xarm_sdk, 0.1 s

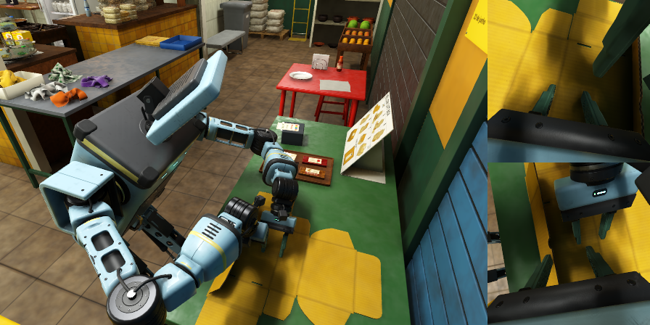R 472 -65 81, 5 40 -92, 100 0 5, 64. L 532 -30 18, 1 -59 -81, -100 0 0, 50. Base. Camera 642 -661 810, -26 78 -57, 94 33 1
right.set_servo_cartesian([472.2, -64.5, 80.8, 176.7, -23.4, 91.2])
right.set_gripper_position(497)
left.set_servo_cartesian([531.8, -29.6, 18.3, -179.7, -36.2, -90.1])
left.set_gripper_position(383)
base.move(0.0, 0.0, 0.0)

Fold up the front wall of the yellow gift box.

right.set_servo_cartesian([477.4, -64.4, 64.6, 175.9, -23.7, 91.5])
right.set_gripper_position(507)
left.set_servo_cartesian([528.0, -30.0, 5.4, -180.2, -35.2, -90.1])
left.set_gripper_position(400)
base.move(-0.1, 0.0, 0.0)
